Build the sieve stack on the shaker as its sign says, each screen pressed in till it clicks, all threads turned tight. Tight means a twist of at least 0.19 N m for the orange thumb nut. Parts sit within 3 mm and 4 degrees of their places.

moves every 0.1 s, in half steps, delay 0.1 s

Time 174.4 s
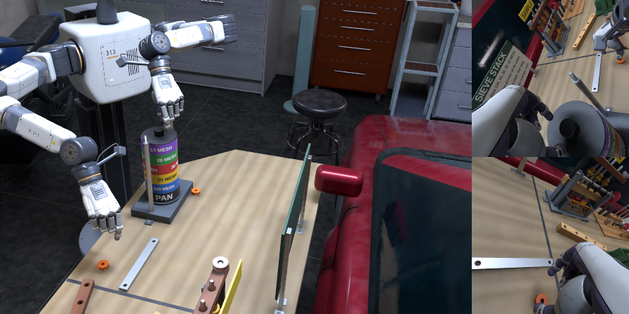C532 R426702486500600500563500423028t515517625i515576626m507543574r490540566l478540559e338635541 L455657554501600501459499591023t515480624i515427625m506457572r490459563l478461558e495614644

R528526493500474500500 L591524557e561516575
R524524492500476498500 L585528557r500501501
R524524492500474498500 L584530559r500501501
R522522492500474500500 L582530561
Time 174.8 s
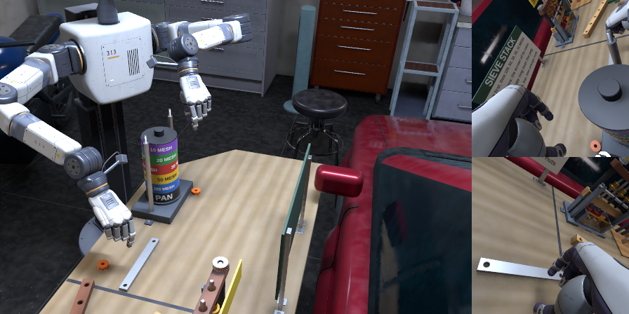C532 R432707485500600500577500436028t515517625i515576626m507543574r490540566l478540559e344639540 L475662565500600501459500591023t515480624i515427625m507457574r490459565l479461560e508618660

R524522492500474500500 L581532565t500499500r500500501e541526583
R524522492500474500500 L579532566e534522586
R522522492500474500500 L578532568e529524589
R522520494498474500500 L574530568500500500500e523522590
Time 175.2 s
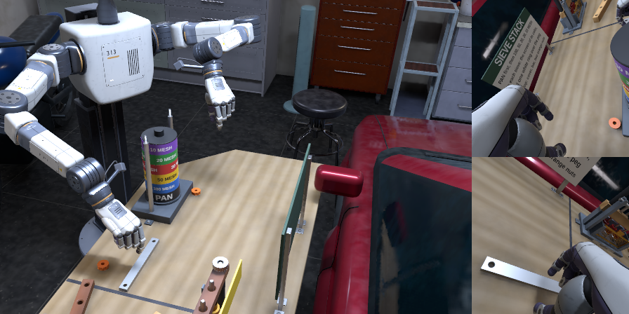C532 R437712483500600500588500452028t515517625i515576626m507543574r490540566l478540559e351644540 L492669579500600501460500591023t515479624i515427625m507457574r490460566l479461560e517624678

R520516494498478500500 L566524560
R515514495500482500500 L557520552
R513512494500486500500 L543514539
R509510498500490500500 L531510527
